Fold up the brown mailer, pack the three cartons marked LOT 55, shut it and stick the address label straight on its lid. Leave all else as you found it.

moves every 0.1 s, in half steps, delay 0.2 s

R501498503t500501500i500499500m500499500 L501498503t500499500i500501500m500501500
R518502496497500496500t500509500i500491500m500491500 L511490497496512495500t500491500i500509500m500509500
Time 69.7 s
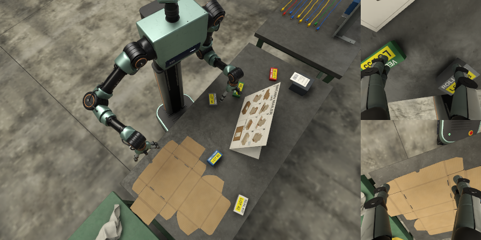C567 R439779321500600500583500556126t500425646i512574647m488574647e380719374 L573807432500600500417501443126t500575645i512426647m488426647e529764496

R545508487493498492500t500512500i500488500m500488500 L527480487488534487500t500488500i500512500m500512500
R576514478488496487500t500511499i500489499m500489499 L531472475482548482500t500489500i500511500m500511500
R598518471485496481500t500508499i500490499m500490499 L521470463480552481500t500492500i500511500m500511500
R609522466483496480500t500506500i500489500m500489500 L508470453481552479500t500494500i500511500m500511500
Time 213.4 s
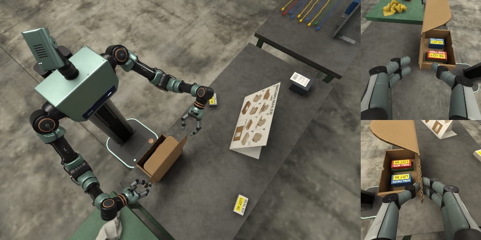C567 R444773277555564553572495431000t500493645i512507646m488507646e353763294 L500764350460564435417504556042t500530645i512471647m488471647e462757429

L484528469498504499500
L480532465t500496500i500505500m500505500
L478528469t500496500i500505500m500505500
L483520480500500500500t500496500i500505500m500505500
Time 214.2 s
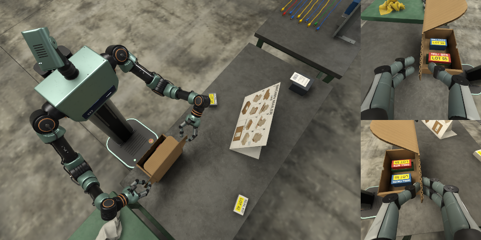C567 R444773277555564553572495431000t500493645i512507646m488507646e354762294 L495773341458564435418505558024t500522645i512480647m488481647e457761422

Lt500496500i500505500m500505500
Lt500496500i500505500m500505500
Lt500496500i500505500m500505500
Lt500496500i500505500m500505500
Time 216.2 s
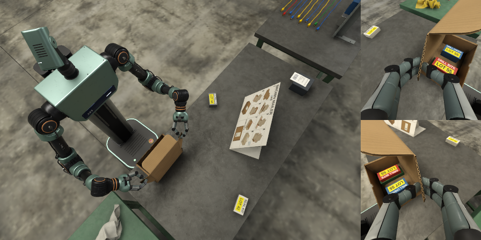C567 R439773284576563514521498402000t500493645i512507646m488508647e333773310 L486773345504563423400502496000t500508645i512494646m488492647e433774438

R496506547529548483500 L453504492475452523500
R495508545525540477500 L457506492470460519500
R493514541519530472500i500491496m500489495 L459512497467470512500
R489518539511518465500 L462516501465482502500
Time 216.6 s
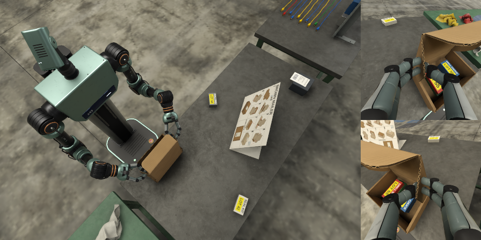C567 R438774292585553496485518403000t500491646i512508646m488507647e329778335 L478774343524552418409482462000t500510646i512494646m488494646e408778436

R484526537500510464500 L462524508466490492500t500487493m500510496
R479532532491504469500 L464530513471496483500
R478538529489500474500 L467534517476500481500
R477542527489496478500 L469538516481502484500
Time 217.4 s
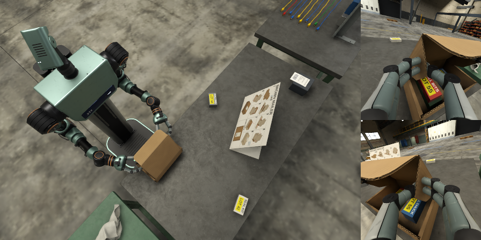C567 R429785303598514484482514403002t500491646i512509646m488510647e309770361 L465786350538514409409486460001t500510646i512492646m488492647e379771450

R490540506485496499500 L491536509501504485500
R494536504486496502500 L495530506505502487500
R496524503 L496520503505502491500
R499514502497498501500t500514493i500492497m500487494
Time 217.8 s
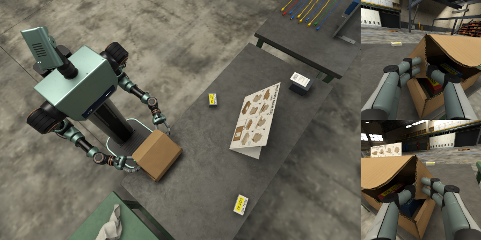C567 R426792304598509483483504402000t500491646i512508646m488509647e307770361 L464792352539509408408496460000t500510646i512493646m488492647e379770452

R502510501
hold
Rt500512494i500493498m500489495 Li500509497m500511494
Rt500505498i500497499m500495498
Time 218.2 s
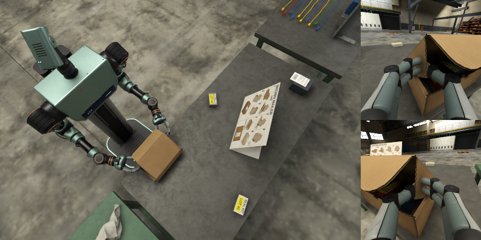C567 R425793305598508483483501401001t500490646i512508646m488508647e307769361 L463794353539508408408499460000t500511646i512494646m488493647e379770453

R499506502t500499500i500501500m500501500
R491504509t500498500i500502500m500502500
R480502517t500497500i500503500m500503500
R467498521t500496500i500504500m500503500
R460496522499498502500t500496499i500505500m500504499
R465486498505492507500t500498499i500503500m500503499
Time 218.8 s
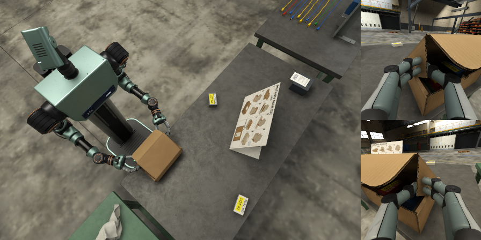C567 R422794307598509484484502401007t500487646i512511646m488511647e303767363 L463794353539508408408499461000t500511646i512494646m488494646e379770453

R478476464511482514500i500501500m500501499
R489468443512478520500i500500501
R510464445514478521500
R533460454514478521500
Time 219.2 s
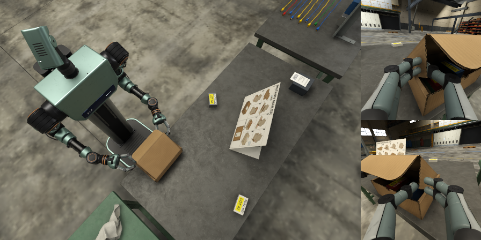C567 R416790304598517493493505400013t500485645i512514646m488514646e291764344 L463794353539508408408499461000t500511646i512494646m488494646e379770452

R544460457513478522500
R555460463515476523500 Lt500485493i500508497
R570464473518474527500
R582464481517472529500
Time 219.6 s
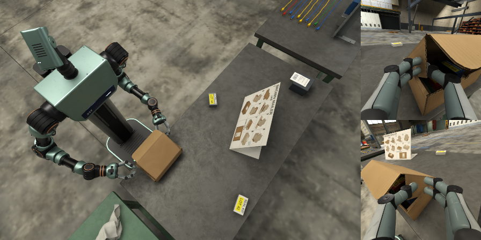C567 R423782295594532513508515401012t500485645i512514647m488514646e298766318 L463794353539509408408499461000t500511646i512494646m488494646e379770452

R592472495518470531500
R602486516521466533500
R600502537523464534500
R585520557520462535500
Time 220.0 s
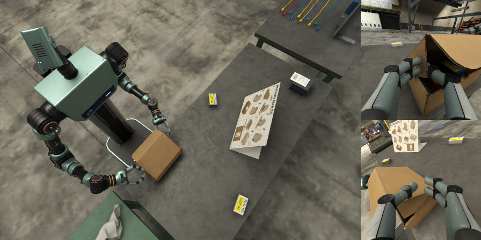C567 R441777292580548537524532408012t500485645i512514647m488514646e336774311 L463794352539509408408499460000t500511646i512494646m488494646e379770453

R564534568518464531500
R540536563516472526500
R518532548511480519500
R501528530 Li500507498m500510496
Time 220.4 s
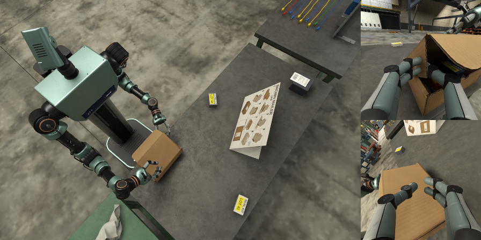C567 R456781303557555561535550421012t500485645i512514647m488514646e362770314 L463794352539509408408499461000t500511646i512494646m488494646e379770452

R489520512497498501500
R488510505
hold
hold
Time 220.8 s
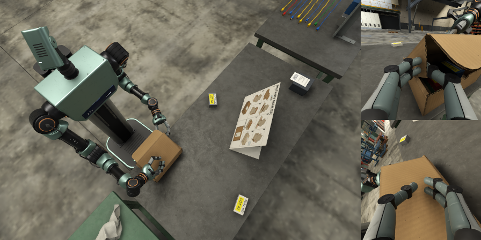C567 R457788311546557568538556427012t500485645i512514647m488514646e368769318 L463794352539509408408499461000t500511646i512494646m488494646e379770453

R499500502499500497500 L497502501t500487494i500506498m500509496
Rm500500501 L494502504t500494498i500503500m500504499
R497500501499500497500 L487500512t500501500i500499500m500499500
L477498519t500502500i500498500m500498500
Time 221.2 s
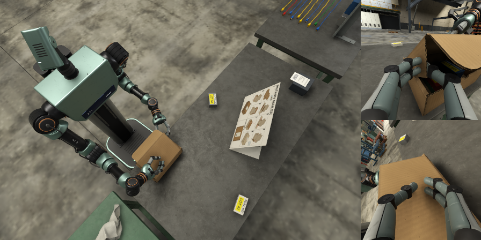C567 R457788311547557567539555426012t500485645i512514647m488514646e367769318 L463794353539509408408499461000t500511646i512494646m488494647e378770453

L467496530t500503499i500497499m500497499
L464492540501504498500t500503499i500497499m500496499
L472484555505516487500i500496500m500495500
Rm500499499 L480476566509530473500t500501500i500496500
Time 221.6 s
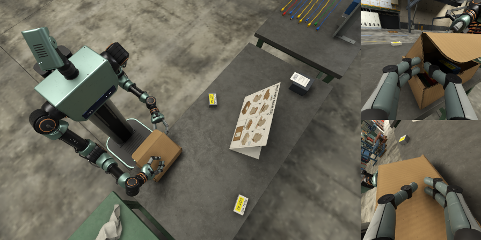C567 R457788311547557567539555426013t500485645i512514647m488514647e367769318 L458794357538509408408499461006t500514646i512491646m488491646e374766459

L467462555514542464500
L440446530517550457500i500498500
L421438491519554454500t500499500
L420442455517554453500
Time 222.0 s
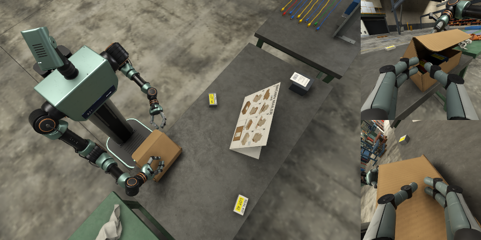C567 R457788311547557567539555426012t500485645i512514647m488514646e367769318 L451788369517512402403520485012t500516646i512487646m488487647e390758483

L438458432517548457500
L457474422518546460500
L473486417517544462500
L494498423515540467500
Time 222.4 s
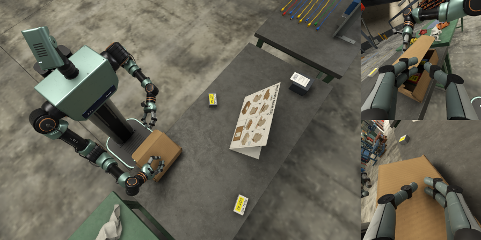C567 R457788311547557567539555426012t500485645i512514647m488514646e367769318 L435778359486525404417550525012t500515645i512486646m488486647e388767468

R497500501 L510510436512532472500
R495500504496500495500 L514528460503520477500
R492502507491500491500 L508544484490508479500
R491502509492500489500 L504548497481500475500
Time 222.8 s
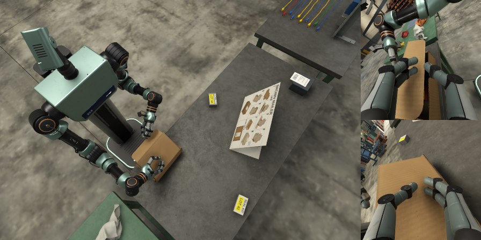C567 R457788311547557567539555426012t500485645i512514647m488513646e367769318 L434778346471538412438563548011t500515645i512486646m488486647e389775442

R492502507495500493500m500502501 L504544497475498469500
R495504504496500494500 L509540491474500467500
R496506503495500493500 L514540489474500467500
R495506504495500493500 L515538488474498467500m500499500
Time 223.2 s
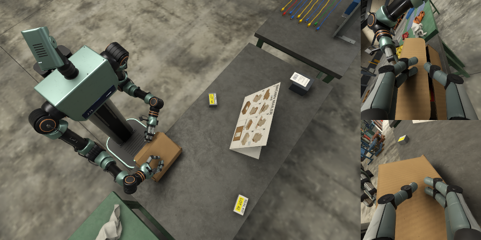C567 R456789312551557564542548423013t500485645i512514647m488515647e364771321 L436789343475531408456581539011t500515645i512486646m488487646e386775443

R495504506493500492500m500500501 L512534490475498469500
R493504505492500489500 L508530493481500475500
R493506505492500489500 L505524498489500483500m500499501
R495508506492500489500 L502520501
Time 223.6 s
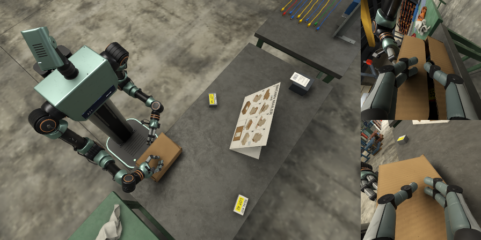C567 R455790312554557562545542421012t500485645i512514647m488514646e362773323 L439796341481520404474593524012t500515645i512486646m488486646e387775444

R495510506491500491500 L496518503497498496500
R495510506491500491500m500501500 L493514505t500505502
R495510506492500489500 L488508510502500501500t500506502
R492512507491500487500 L478500516t500502500
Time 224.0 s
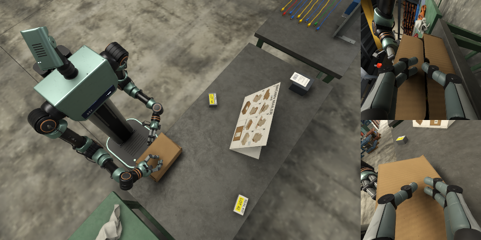C567 R454791313559556558548533419012t500485645i512514647m488514647e358774326 L439800341482515403482597518007t500510644i512486646m488486647e387775444

R491514509488500485500 L467498526
R488520510483500480500 L459496533
R488522510482500477500m500503501 L459496533
R488524510481500477500 L474498520
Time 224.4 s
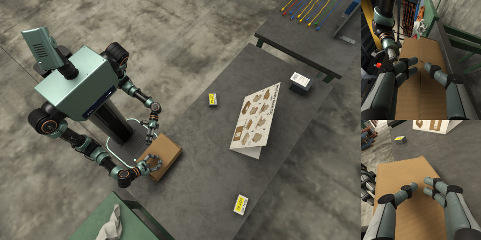C567 R453793314566554553551520416012t500485645i512514647m488512646e352776331 L433801345482516403481596519013t500515645i512486646m488486647e381772449

R492522507481500477500m500503501 L490498506m500500499
R493522505483500480500
R496518503488500485500
R497512501493500492500m500503502
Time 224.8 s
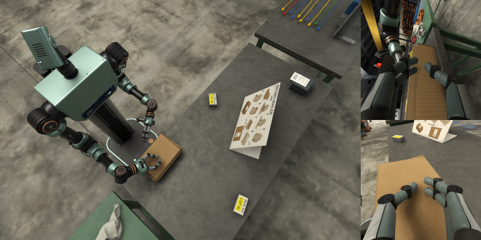C567 R452796315575548546553498415012t500485645i512514647m488514646e345778337 L429801349482516403481596519012t500515645i512486646m488486647e378770451

hold
R500504500
R500504500500500500500
hold
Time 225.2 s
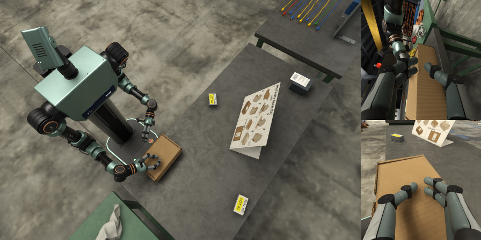C567 R451798315577546544553492415012t500485645i512514647m488513647e344778338 L429801349482516403481596519013t500515645i512486646m488486646e378770451

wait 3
L500500500
Rm500504501
hold
hold
R503494499507500508500t500492500i500508500m500514501 L500484500t500496500i500504500m500504500
R504482497511500514500m500515501 L500468500
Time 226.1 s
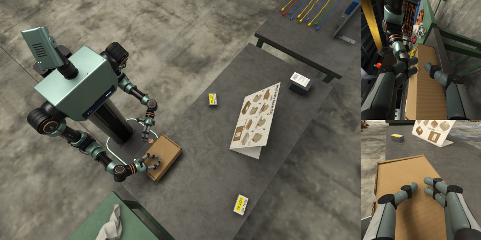C567 R451798315578546544553491415012t500485645i512514647m488514646e343778338 L429801349482516403481596519013t500515645i512486646m488486646e378770451

R504464497508500511500m500513501 L500464500t500496500
R500456500t500497500m500501500 L498468499t500496500i500504500m500504500
R499468502m500496499 L497480501t500496500i500504500m500504500
Lt500496500i500504500m500504500
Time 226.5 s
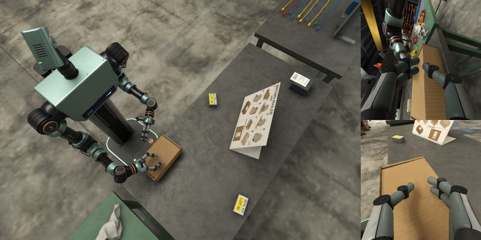C567 R452792315574549546553500415031t500477645i512522647m488527647e347778336 L429795348482516403481596519004t500511645i512490646m488490646e377770451

Lt500496500i500504500m500504500
Lt500499500i500501500m500501500
Lt500495498i500504499m500504499
Lt500490495i500507497m500507497 B501503501
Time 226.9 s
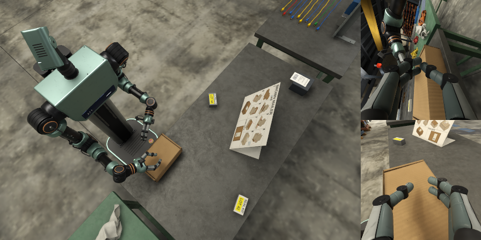C567 R452791315574549546553500415030t500476645i512522647m488523647e347778336 L429794348482516403481596519000t500506645i512494646m488494646e377770451

Lt500488494i500509496m500509496 B504507503
Lt500492496i500506497m500506497 B507512505
Lt500499500i500501500m500501500 B510517507
Lt500500501i500501500m500500501 B512523509
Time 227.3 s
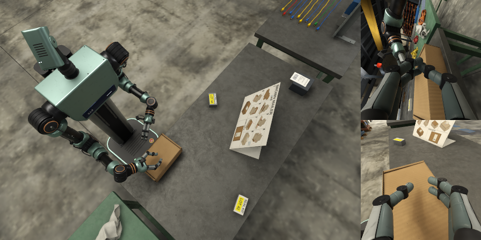C567 R455791317574548547554500416029t500476645i512522647m488523647e350778337 L432794350483516403481596519000t500503644i512496645m488496645e379770453

L503498504i500501500m500501500 B514527511
Lt500498499 B517532513
Lt500498499 B520537515
B521540516
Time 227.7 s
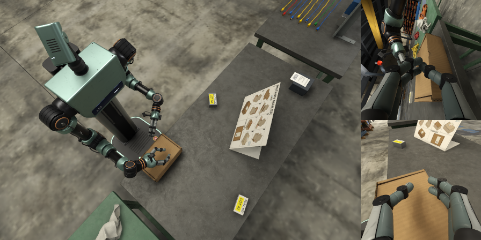C567 R469791325572548549556500417029t500476645i512522647m488523647e364778342 L445794358486516402481596519000t500504645i512495646m488495646e389770459

Li500502499 B524545518
B526549520
B527552521
B528555522
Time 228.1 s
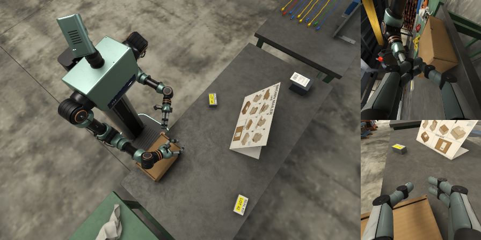C567 R492791341570548553561500421029t500476645i512522647m488523647e386778352 L466794372491516402480596518000t500504645i512495646m488495646e405770470

B530557523
B531560525
B532562525
B533563526
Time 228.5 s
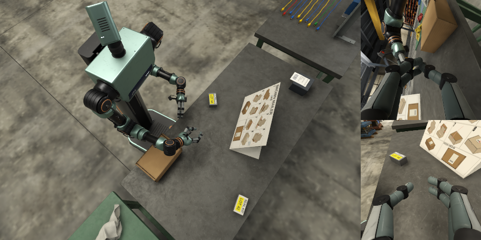C567 R521791362566548558566500425029t500476645i512522647m488523647e414778366 L493794392498516401479596516000t500504645i512496646m488495646e425770485

B534565526
B534565526
B535567527
B534567527
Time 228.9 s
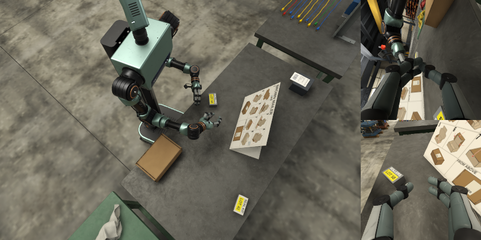C567 R551791389561548563572500430029t500476645i512522647m488523647e444778384 L521794416506516401477596514000t500504645i512496646m488495646e445770504

B533566527
B534566527
B533563526
B532562525
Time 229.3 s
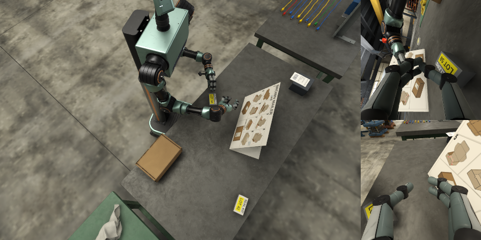C567 R577791416556549567577500436029t500476645i512522647m488523647e467778400 L545794440513516402476596513000t500504645i512496646m488495646e461770519

B531560524
B530557523
B529556523
B527552521
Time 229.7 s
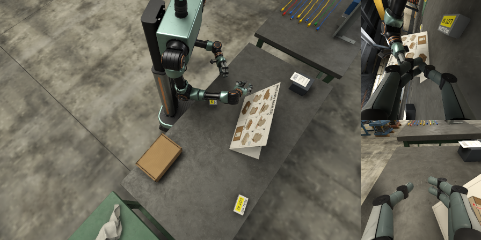C567 R602791445551549571581500442029t500476645i512522647m488523647e493778422 L568794467520516403475596511000t500504645i512496646m488495646e478770540

B526549520
B524544518
B521540517
B519537515
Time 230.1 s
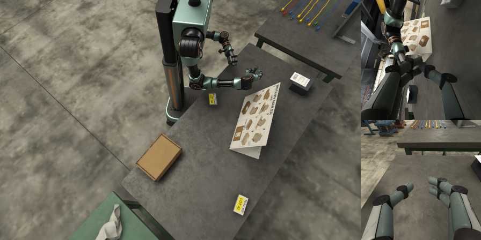C567 R623791474546549574585500447029t500476645i512522647m488523647e519778446 L587794494527516405475596509000t500504645i512496646m488495646e494770563

B517533513
B515527511
B513523510
B510518507
